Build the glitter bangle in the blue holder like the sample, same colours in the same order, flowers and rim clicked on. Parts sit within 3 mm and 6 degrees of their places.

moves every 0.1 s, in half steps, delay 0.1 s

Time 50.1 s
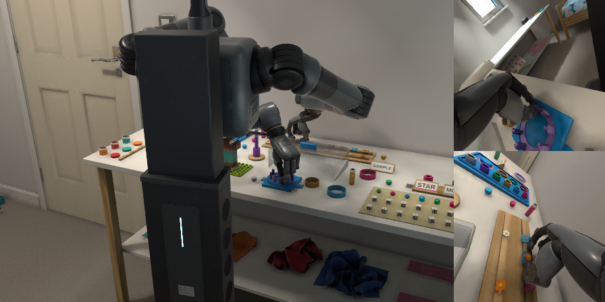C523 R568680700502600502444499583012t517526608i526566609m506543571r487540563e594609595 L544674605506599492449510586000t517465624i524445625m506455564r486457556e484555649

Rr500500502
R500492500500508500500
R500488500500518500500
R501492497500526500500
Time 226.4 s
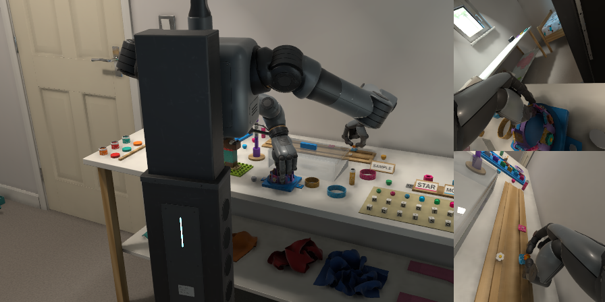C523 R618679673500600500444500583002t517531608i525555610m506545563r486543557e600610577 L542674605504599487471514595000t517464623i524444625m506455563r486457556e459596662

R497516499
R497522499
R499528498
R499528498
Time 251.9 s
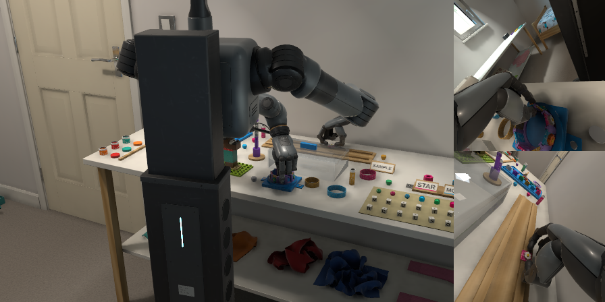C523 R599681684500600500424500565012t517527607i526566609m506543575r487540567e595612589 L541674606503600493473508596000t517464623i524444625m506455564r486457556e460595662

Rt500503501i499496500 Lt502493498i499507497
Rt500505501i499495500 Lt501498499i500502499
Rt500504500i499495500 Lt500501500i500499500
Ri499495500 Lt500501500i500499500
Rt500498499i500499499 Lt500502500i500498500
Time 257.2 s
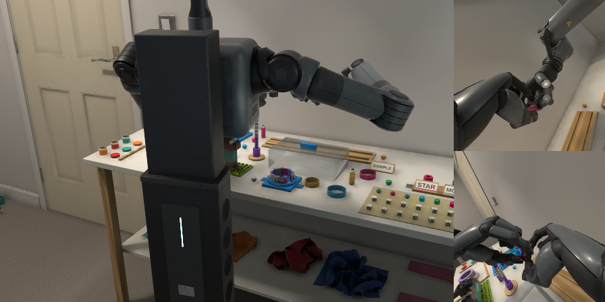C523 R573626662415552509503487599007t517529608i525560609m506544565r487542558e604600545 L569621662559575530428565476009t516472623i525435625m506456575r487460567e440633639

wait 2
L500500500
hold
Lt501498500i500503500
L500500500t500496500i499505500
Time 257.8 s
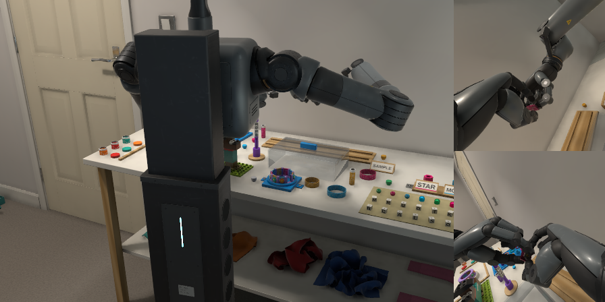C523 R573626662415552509503487599007t517529608i525560609m506544565r487542558e604600545 L569622662559575530428565476009t516472623i525435625m506456575r487460567e440633639

L500502500t500496500i499505500
Lt500496500i500506500
L500500500t500496500i499506500
Li499506499
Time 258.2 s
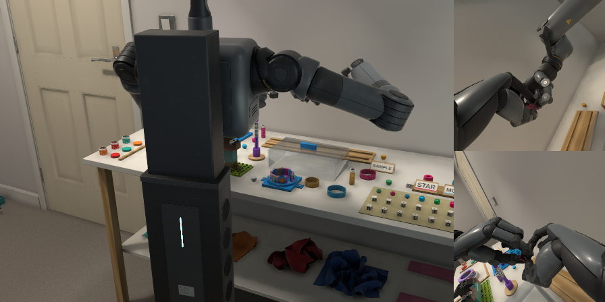C523 R573626662415552509503487599007t516529608i525560609m506544565r487542558e604600545 L569622662559575530428565476002t517468623i525441625m506456575r487460567e440633639

Lt500496500i500500499
Lt500499500i500504499
Lt501495499i499507498m500500499r500500499
Lt501492497i499512496m500500497r500500497
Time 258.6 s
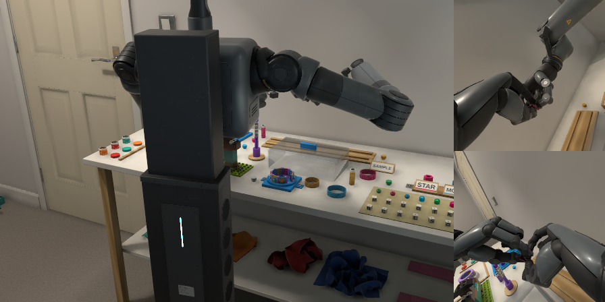C523 R573626662415552509503487599007t516529608i525560609m506544565r487542558e604600545 L569622662559575530428565476000t517465624i524443625m506456575r487460567e440633639

Lt501490496i499512495
Lt502490497i499512496m500500497r500500497
Lt502490497m500500497r500500497
Lm500500497r500500497
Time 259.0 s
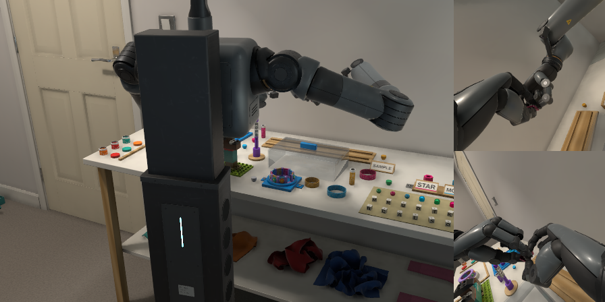C523 R572626662415552509503487599007t516529608i525560609m506544565r487542558e604600545 L569622662559575530428566476000t516465623i524445625m506456572r487460563e440633639

Lm500500497r500500497
Lm500500497r500500497
Lm500500497
Lm500500497r500499498
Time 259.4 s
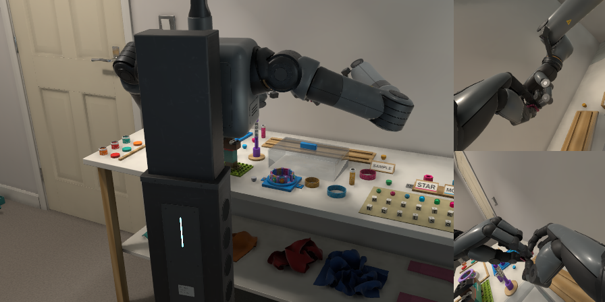C523 R573626662415552509503487599006t516529608i525560609m506544565r487542558e604600546 L569622662559575530428566476000t516464623i524446625m506456568r487460560e440633639

Lm500500497
Rt502503499i500497499 Lt503490497r500499499
Rt501501500i500499500 Lm500499498r500499499
Rt500499500i500501500 Lr500499499
Rt499498500i500502500 Lr500499499
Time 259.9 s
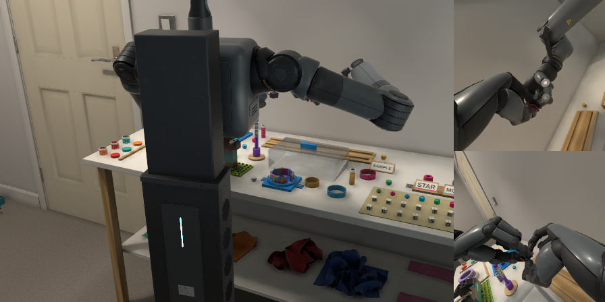C523 R573626662415552509503487599006t517529608i525560609m506544565r487542558e604600546 L569622662559575530428565476000t516464623i524446625m506456564r487458557e440633639

Rt499497500i500503500
Rt500497500i500503500m500500501
Rt501500500i500503500m500499505r500499504
Rm500500506r500498506
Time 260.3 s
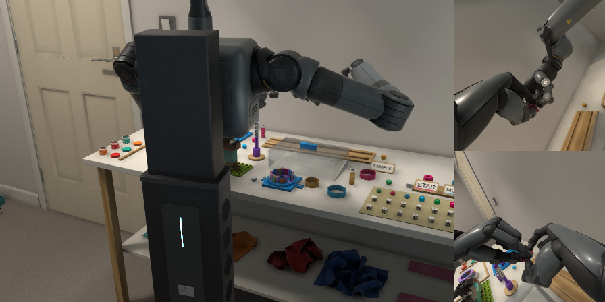C523 R573626662415552509503487599010t516527608i525563609m506544565r487542558e604600545 L569622662559575530428565476000t516464623i524446625m506455563r486457556e440633639

Rm500500506r500498506
Rm500500505r500499505
R504498499m500500504 L497500497
R525496500 L479500488501504502500
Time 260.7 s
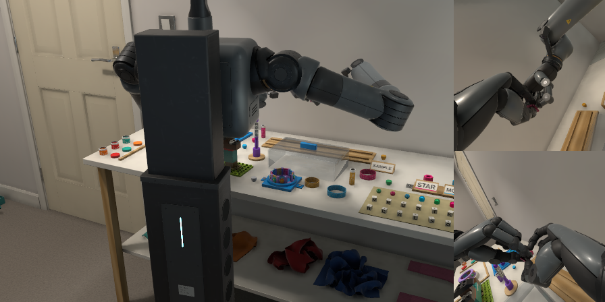C523 R573626662415552509503487599010t517528608i526565609m506544572r487540564e604600545 L569622662559575530428565476000t516464623i524446625m506455563r486457556e440633639

R550496498r500500501e502498506 L461504477500510506500
R572496487e501498502 L457518459498520513500
R587498476e499500498 L465532444498528520500
R596502466e499500498 L471540436499532521500
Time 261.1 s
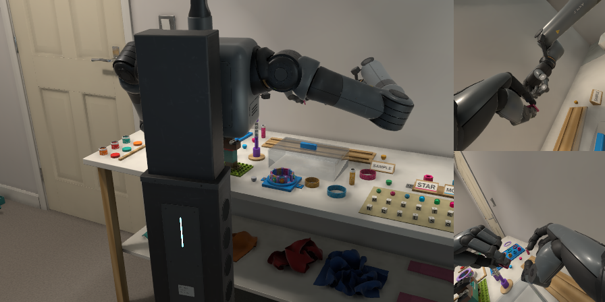C523 R582625661415552510503487599010t517528608i526565609m506544575r487540566e604600546 L563624657557578525424562482000t516464623i524446625m506455563r486457556e433631642

R599502463e501500504 L476544434499532521500
R598502464e504498511 L478546433498532520500
R590502466 L478546433498532520500
R573500474 L479546435499532521500
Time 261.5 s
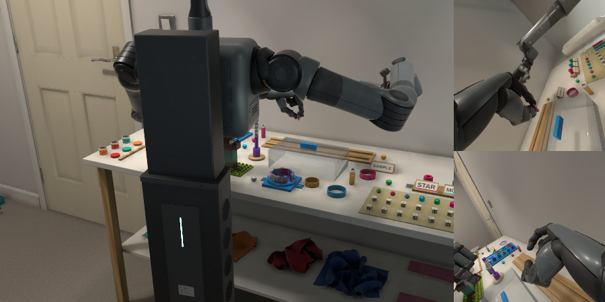C523 R604626653415552510503487599010t517528608i526565609m506544575r487540566e604600547 L557633642549586512413549500000t516464623i524446625m506455563r486457556e426624650

R549502482 L481546435499530521500
R526502489 L481546435498532520500
L481548437496532520500
L483550436497532522500
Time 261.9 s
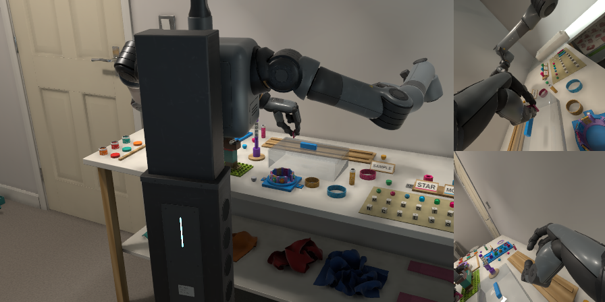C523 R616626648415552509503487599010t517528608i526565609m506544575r487540566e605600550 L552644627537593501409536521000t516464623i524446625m506455563r486457556e427616656

L484552438499530521500
L485556442498530520500
L487558447498530520500e550464517
L492556463499524515500t504490497
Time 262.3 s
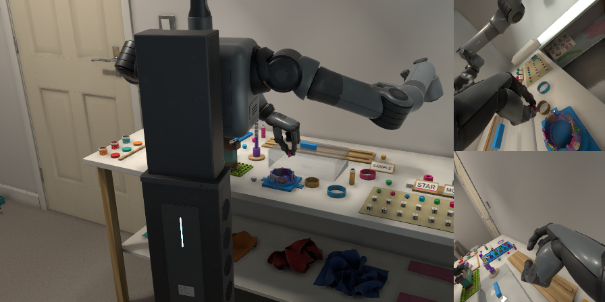C523 R616626648415552509503487599010t517528608i526565609m506544575r487540566e605600550 L548655613521597493412522542000t516464623i524446625m506455563r486457556e435609661

R500500500502500499500 L496548482499514509500
L498528494
R498498501 L499508498t503490497
hold
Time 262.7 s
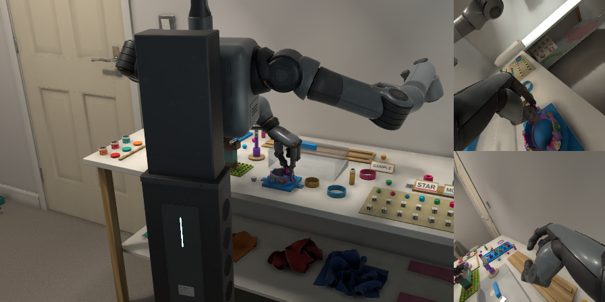C523 R616626648415552510503486599010t517528608i526565609m506544575r487540566e605600550 L547665608513599490416516552000t517465623i524446625m506455563r486457556e442606662

hold
hold
L498502501494504496500
L497504499489508491500
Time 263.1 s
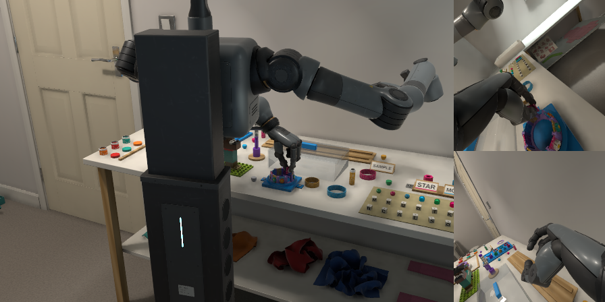C523 R616626648415552510503486599010t517528608i526565609m506544575r487540566e605600550 L547665607513599489416517552000t517465623i524446625m506455563r486457556e442606662

L496504501486510490500
L496504501486510490500
hold
L500502500
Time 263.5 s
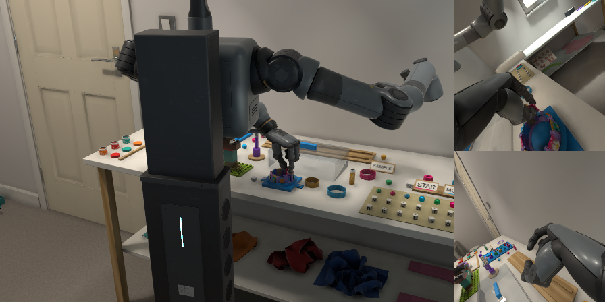C523 R616626649415552510503486599010t517528608i526565609m506544575r487540566e605600550 L547666607519596479422528555000t517465623i524446625m506455563r486457556e441603664

L499504498
L499506498
L500508500
L501510502
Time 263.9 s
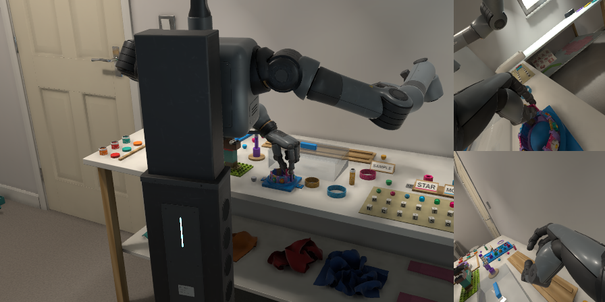C523 R616626648415552510503486599010t517528608i526565609m506544575r487540566e605600550 L547667607519596479422528556000t517465623i524446625m506455563r486457556e441603664

hold
hold
hold
hold
hold
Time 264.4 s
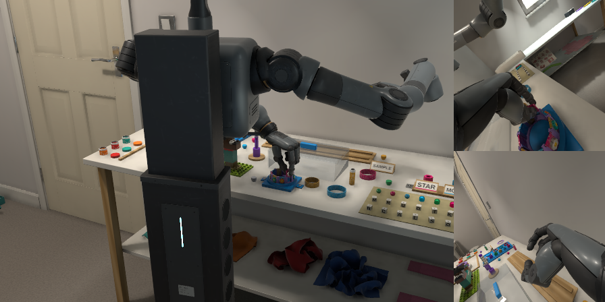C523 R616626648415552510503486599010t517528608i526565609m506544575r487540566e605600550 L547668607519596479422528556000t517465623i524446625m506455563r486457556e441603664

hold
hold
L500508500498504501500
L500516500497504503500
L501522502499502503500
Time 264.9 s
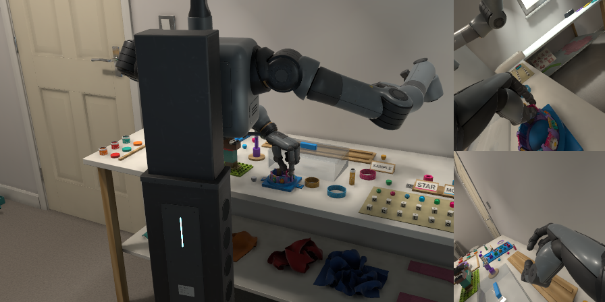C523 R616626648415552510503486599010t517528608i526565609m506544575r487540566e605600550 L547669607519596478422528556000t517465623i524446625m506455563r486457556e442603664

L500522500
L499514498
hold
hold
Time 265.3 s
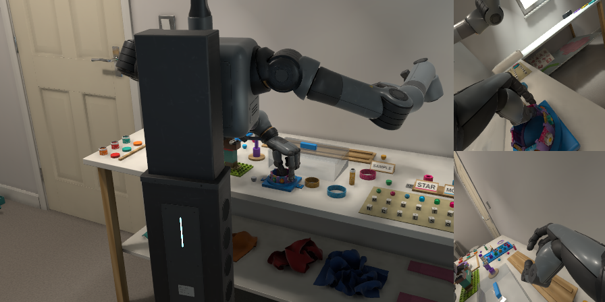C523 R616626649415552510503486599010t517528608i526565609m506544575r487540566e605600550 L547673607517596477422528557000t517465623i524446625m506455563r486457556e443603663

L500500500
hold
hold
hold
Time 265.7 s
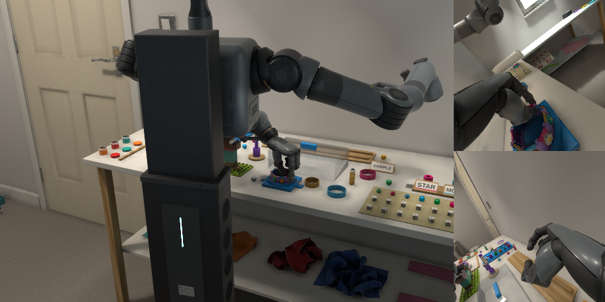C523 R616626649415552510503486599010t517528608i526565609m506544575r487540566e605600550 L547673607517596477422528557000t517465623i524446625m506455563r486457556e443603663

hold
Lt501495499i499505498
Lt500499500i500501500
Lt500501500i500499500
Lt500501500i500498500
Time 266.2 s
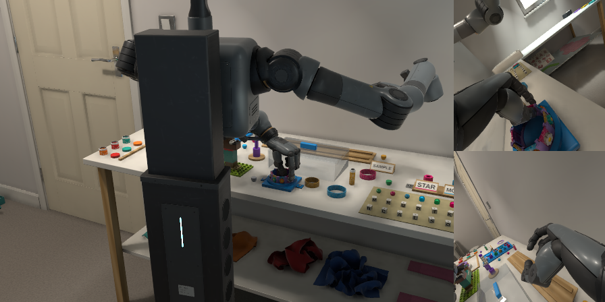C523 R616626649415552510503486599010t517528608i526565609m506544575r487540566e605600550 L547673607517596477422528557000t516465623i524445626m506455563r486457556e443603663

Lt500502500
Lt500503500i500497500
Lt501507500i501491500m500501504r500501504
Li501492500m500502507r500502506
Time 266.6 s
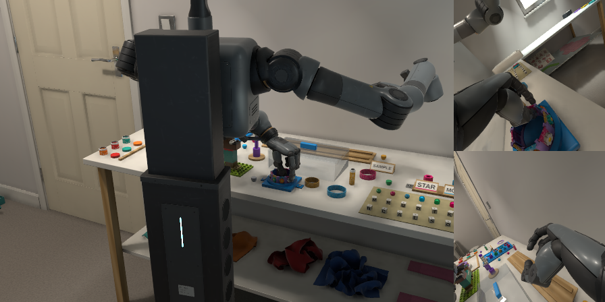C523 R616626648415552510503486599010t517528608i526565609m506544575r487540566e605600550 L547673607517596477422528557005t516469623i525440625m506455564r487458557e443603663

Lt501502500m500501508r500502507
Lm500500506r500501505
Lt500499500m500499505r500500504
hold
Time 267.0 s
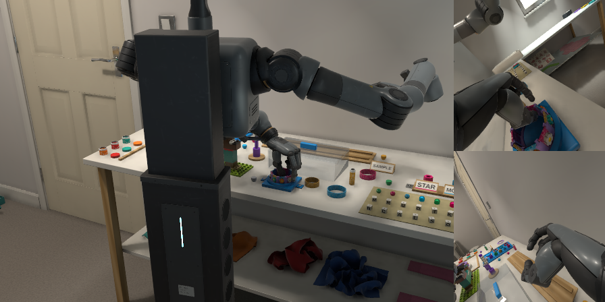C523 R616626648415552510503486599010t517528608i526565609m506544575r487540566e605600550 L547673607517596477422528557009t517472623i525435625m506456572r487460564e443603663

L500488500m500500502r500500502
L500466500
L500442500
L500422500
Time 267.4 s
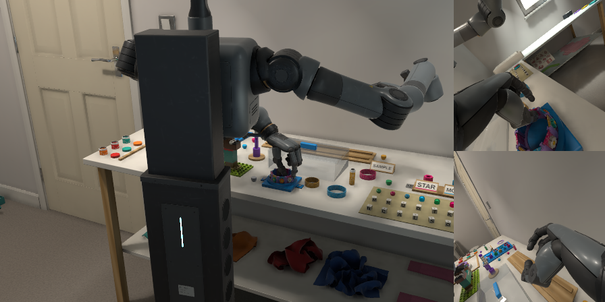C523 R616626649415552510503486599010t517528608i526565609m506544575r487540566e605600550 L547668607518596477422528557010t517472623i525435625m506456575r487460567e443602664

L498420501e495454518
L497428499
L499452498
L499480498
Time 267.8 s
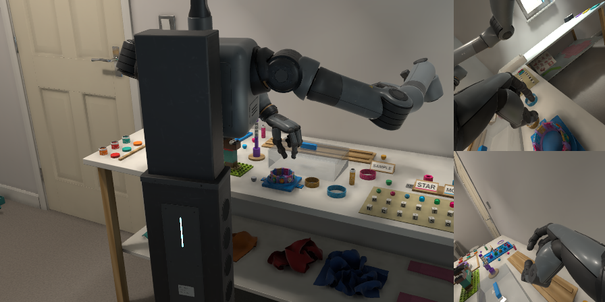C523 R616626649415552510503486599010t517528608i526565609m506544575r487540566e605600550 L547652607518596477423528557010t517472623i525435625m506456575r487460567e441593667

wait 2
L500500500
Lt500504501i501495501
Lt500517502i502481502
Lt500531501i503468500
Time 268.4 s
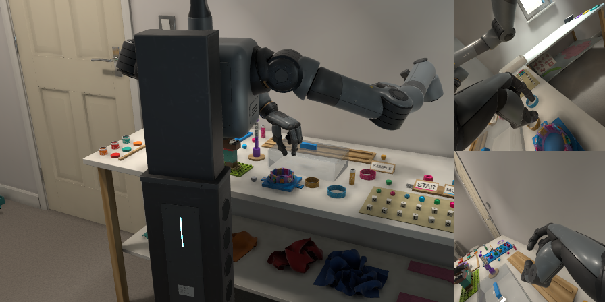C523 R616626649415552510503486599010t517528608i526565609m506544575r487540566e605600550 L547651607518596477422528557011t517472624i525434626m506456575r487460567e441592668

Lt500535498i503467497
Lt500525496
hold
hold
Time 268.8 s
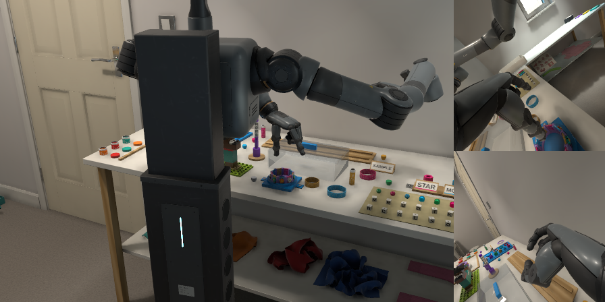C523 R616626649415552510503486599010t517528608i526565609m506544575r487540566e605600549 L547651607518596477422528557065t517508623i529397625m506456575r487460567e441592668

hold
L495480516499490503500t500498501i500502501
L488462535499478503500t500492502i499508501
L480458555497470503500t500489502i499511501
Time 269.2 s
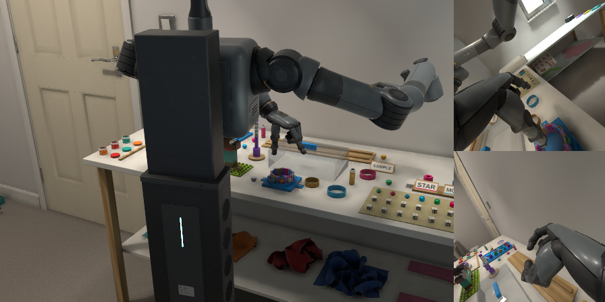C523 R616626648415552510503486599010t517528608i526565609m506544575r487540566e605600549 L547649609518596477421527554070t517512622i529395624m506456575r487460567e440592668

L476464569497464503500t500487501i499512500
L475472578497462505500i499511494
L473478578497464505500i499511489
L473482578497464505500i499511485
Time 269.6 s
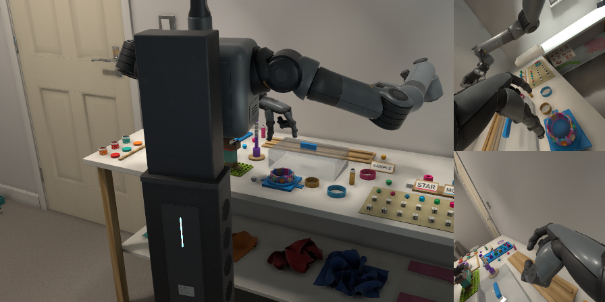C523 R615626649415552510503486599010t517528608i526565609m506544575r487540566e605600550 L542641623520596480409526532048t517499625i527412624m506456575r487460567e426592668

L474484580497464505500t500499496i499510490
L472486581497464503500t500494491i499510495
L468488582497462503500t500489484i499510498
L467490580497462505500t500490486i499506499
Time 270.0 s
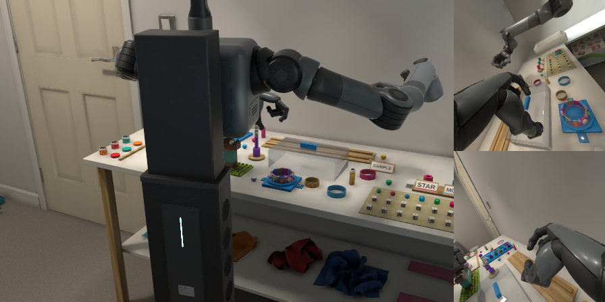C523 R616626648415552510503486599010t517528608i526565609m506544575r487540566e605600550 L535638641522596484403523505036t517494621i526426610m506456575r487460567e413592666

L469490580497464505500t500491492i499505500
L467492580497464505500t500490497i500505500
L465494581497464505500t500488499
L465496579497462505500t500499499i500502499
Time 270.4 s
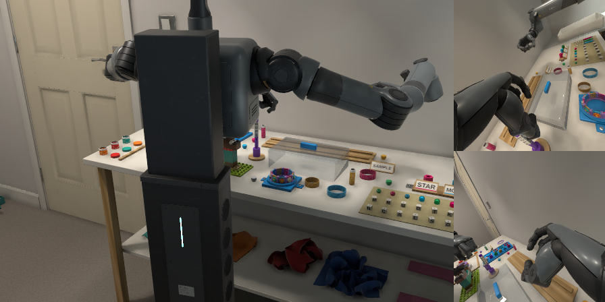C523 R616626648415552510503486599010t517528608i526565609m506544575r487540566e605600550 L528636659523597488405519477019t517480608i526434609m506456575r487460567e404591662

L465496579497462505500t500502500i500501500
L465496579497464505500t500500501
L462496578499464504500i500500501e483488493
L460500576497462505500t500496500
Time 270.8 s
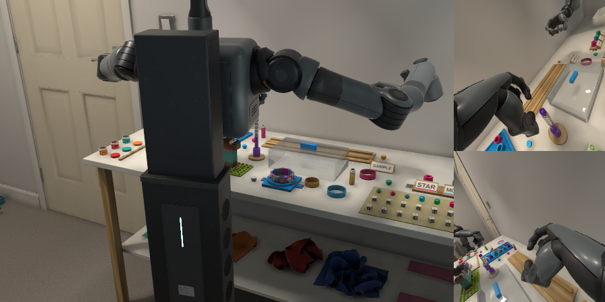C523 R616626649415552510503486599010t517528608i526565609m506544575r487540566e605600550 L519634678522597492416515448013t517476608i525436609m506456575r487460567e397590659

L458500577497462505500t500499499i500501500
L460502576497464505500t501497499i500503499m500500499r500500499
L459502574497464505500t500499500i500500499m500500501r500501500
L457502575499464504500t500497499i500501499m500500499r500500499
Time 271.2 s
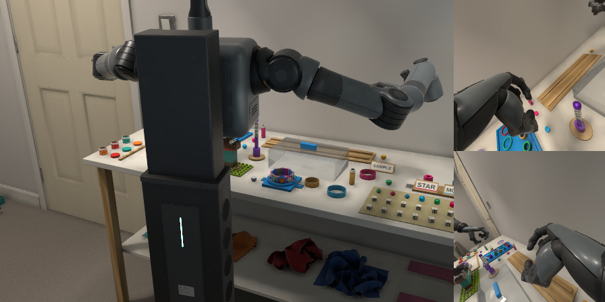C523 R616626648415552510503486599010t517528608i526565609m506544575r487540566e605600550 L511635693520598495431511428010t517474607i525437609m506456575r487460567e396589658

L455504574499464504500t499498500i500498500m500500501r500500501
L452506572497462505500t500499500
L452508572497462505500
L453510570497464505500e506496504
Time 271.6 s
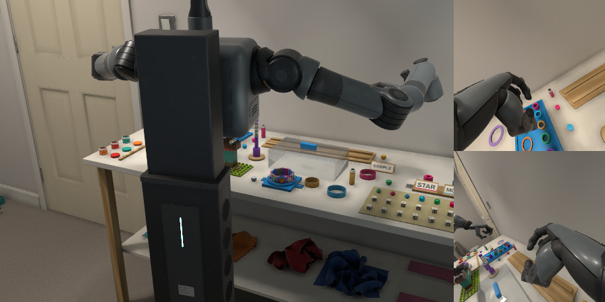C523 R616626648415552510503486599010t517528608i526565609m506544575r487540566e605600550 L501635710518598499454507412008t517471607i525437608m506456575r487460567e395589658

L451510569497464505500e506496504
L449510569497464505500e508498506
L448512567497464505500
L448516566497462505500m500500499
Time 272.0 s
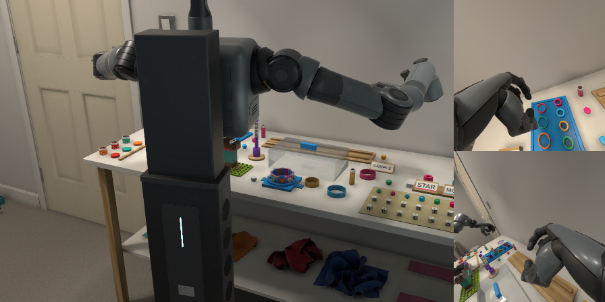C523 R616626649415552510503486599010t517528608i526565609m506544575r487540566e605600550 L490638725515599501479504402009t517471607i526436608m506456575r487460567e396589659

L447518564497462505500
L445520564497464505500
L447522562499464504500
L445528562500462506500
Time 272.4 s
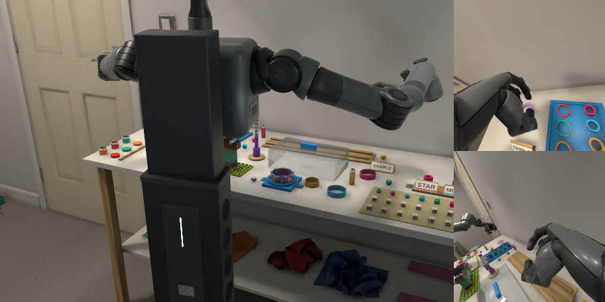C523 R616626649415552510503486599010t517528608i526565609m506544575r487540566e605600549 L477642739511599502507501400009t517471607i526436608m506456575r487460567e400590661

L446532560498464507500e534506514
L447534557497464505500e536506513
L447538555497462505500e544512513
L449546550497464505500e550518511
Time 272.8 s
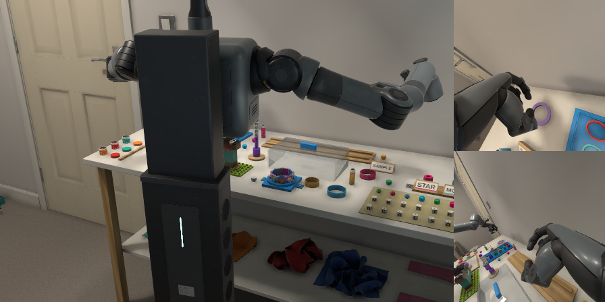C523 R616626649415552510503486599010t517528608i526565609m506544575r487540566e605600549 L465648753507600502535500406009t517471607i526436608m506456575r487460567e407592663

L456554544499464504500e558522510
L464566537499464504500e573524512
L474572530497466505500
L485568518499472504500
